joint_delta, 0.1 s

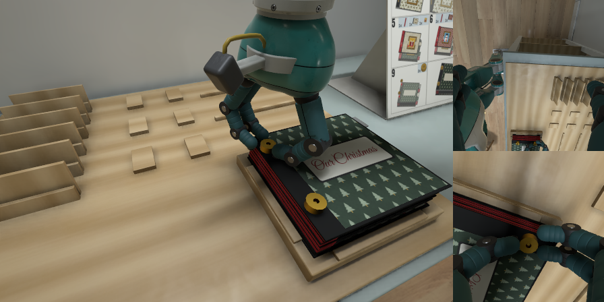R joints 61 54 -59 123 72 -94 55, 352 -153 66, 0 0 -100, 92 39 0, 16, tips 0 -17 130, 12 16 130, -12 16 131. L joints 111 106 -73 126 -59 102 47, 289 343 354, 1 0 -100, 100 0 1, 126, tips 0 75 145, 12 -74 147, -12 -74 147. Torso joints 483. Base. Head -22 42. Camera 186 -31 245, 69 -28 -67, -37 -93 0

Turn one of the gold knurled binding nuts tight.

R498504501503500501500496t500499499i500495500m500495500 E500500
